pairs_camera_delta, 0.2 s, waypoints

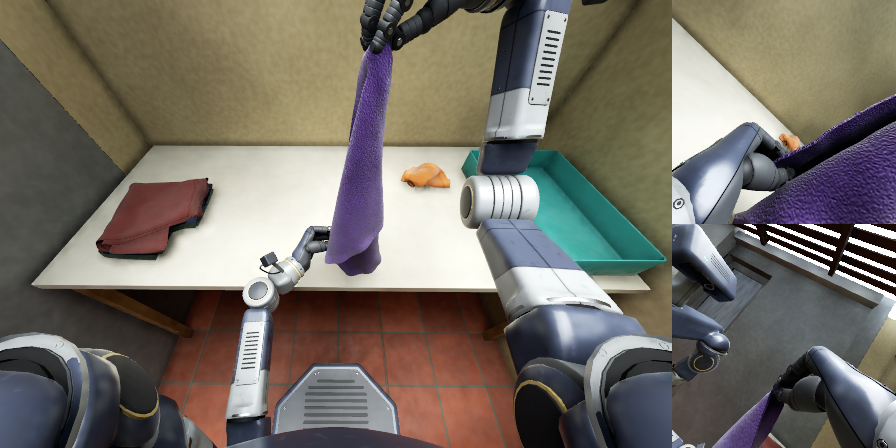R 50 -201 251, -69 65 32, -60 -25 -76, 0, tips 14 43 125, 22 52 126, 5 51 126, -13 47 122, -28 49 109. L 19 30 580, 98 -15 12, 19 77 -61, 0, tips 16 -39 126, 21 -52 126, 3 -50 126, -13 -47 121, -27 -49 109. Base. Head 0 52. Camera 620, 0 -62 -79

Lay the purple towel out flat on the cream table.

R: position x=-1 y=+0 z=+0 rotation rx=+0.0 ry=+0.3 rz=+0.3 thumb thumb_x=+7 thumb_y=+41 thumb_z=-23 index index_x=-4 index_y=-24 index_z=-12 middle middle_x=+0 middle_y=-13 middle_z=-7 ring ring_x=+0 ring_y=+0 ring_z=+0 little little_x=+0 little_y=+0 little_z=+0 | L: position x=-1 y=-1 z=+0 rotation rx=+0.0 ry=+0.2 rz=+0.1 thumb thumb_x=+5 thumb_y=-43 thumb_z=-24 index index_x=-2 index_y=+22 index_z=-11 middle middle_x=+2 middle_y=+11 middle_z=-6 ring ring_x=+0 ring_y=+0 ring_z=+0 little little_x=+0 little_y=+0 little_z=+0 | base forward=+0 left=-1 turn_left=+0.0 | head pan=-0.2 tilt=+0.0
